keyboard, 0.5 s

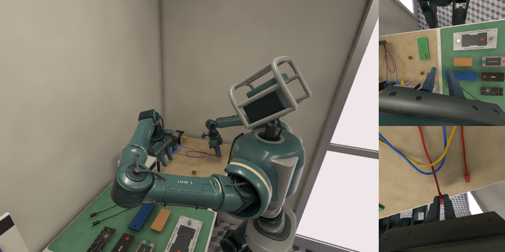R 210 709 1076, 30 94 -14, 45 0 90, 11. L -78 487 688, 29 95 12, -54 26 -80, 28. Base. Camera 775, 1 43 90, 100 -3 0

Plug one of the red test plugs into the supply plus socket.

R> a70 r20 s57 k1 e37 x11
